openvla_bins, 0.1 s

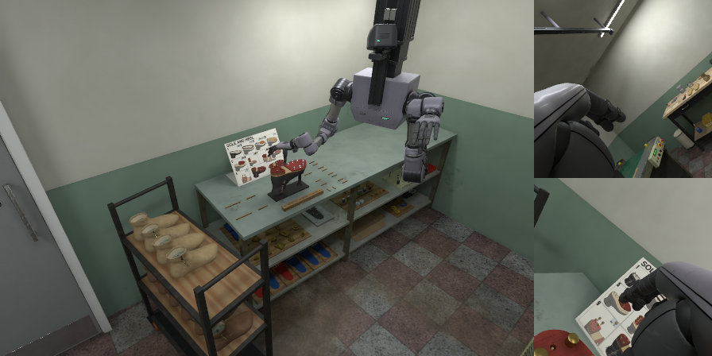R 62 -119 1994, -30 75 59, -86 -49 18, 96, tips 15 -10 124, 26 101 126, 5 104 125, -15 98 123, -38 94 107. L 555 -115 1185, -21 97 -11, 49 20 85, 96, tips 15 12 123, 26 -105 124, 5 -106 125, -16 -106 122, -40 -102 103. Base. Camera 1232, -3 -84 -54

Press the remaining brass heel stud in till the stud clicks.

128 128 128 128 128 128 255 128 128 128 128 128 128 128 128 128 128 128 128 128 128 128 128 128 128 128 128 128 255 128 128 128 128 128 128 128 128 128 128 128 128 128 128 128 128 128 128
